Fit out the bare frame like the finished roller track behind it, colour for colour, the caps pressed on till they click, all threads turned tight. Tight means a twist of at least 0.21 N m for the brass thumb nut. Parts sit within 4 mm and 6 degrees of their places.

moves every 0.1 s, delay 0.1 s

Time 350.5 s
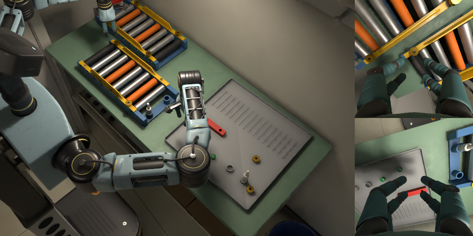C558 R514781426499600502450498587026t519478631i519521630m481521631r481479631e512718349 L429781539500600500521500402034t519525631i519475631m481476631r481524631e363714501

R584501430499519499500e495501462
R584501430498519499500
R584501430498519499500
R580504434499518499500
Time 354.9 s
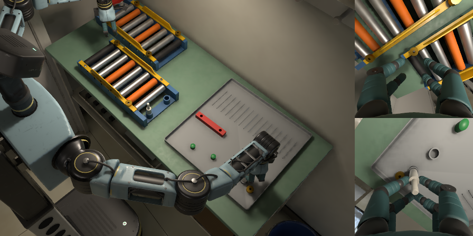C558 R570799383500600500490500600013t519486630i519515630m481506627r481495627e511727336 L429780539500600500521500402034t519525631i519475631m481476631r481524631e363714501

R475454524500514500500
R459465541500523500500e501486502 Le503500500
R444479557500531501500e502490510
R434490568499537501500e504493523
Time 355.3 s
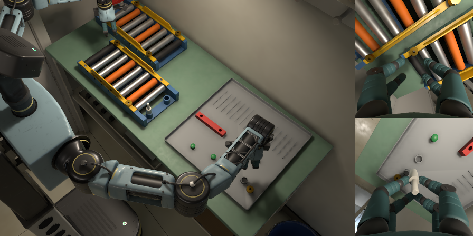C558 R562786391501600501506499600013t519486630i519515630m481505627r481495627e510722334 L429780539500600500521500402034t519525631i519475631m481476631r481524631e363714501

R428497575500541501500e505497532
R425499577500542501500e505498543
R423500578501543501500e503499549
R423500578501543501500e500499557
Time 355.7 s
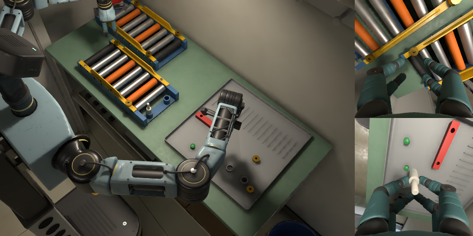C558 R540784414500600500548500588013t519486630i519515630m481505627r481495627e512720341 L429780540500600500521500402034t519525631i519475631m481476631r481524631e363714501

R423500578501543500500e496501565
R423500578501543500500e490500571 Le501504500
R423500578501543501500e483502576
R425502576501542501500e475503577
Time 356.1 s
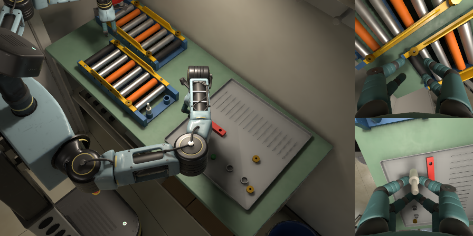C558 R516784439501600499583500556013t519486630i519515630m481505627r481495627e511719360 L429780540500600500521501402034t519525631i519475631m481476631r481524631e363714501

R430504571501539501500e469504574
R442509558501532500500e469507562
R458514541501523500500
R474518523501514500500
